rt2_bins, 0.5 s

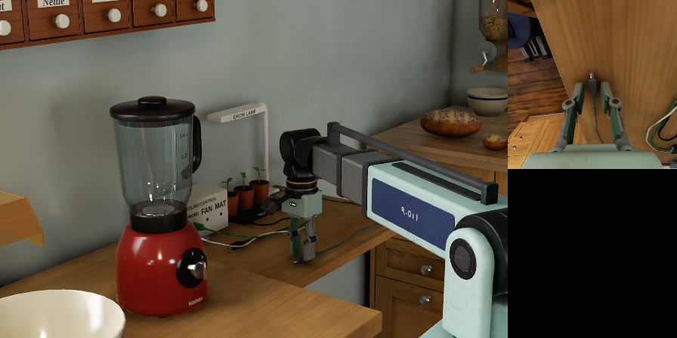R 609 -284 6, 0 0 -100, 99 -13 0, 27. Camera -327 1039 645, 60 -75 -27, -78 -62 -2

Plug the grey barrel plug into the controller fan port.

0 128 128 125 128 128 128 183
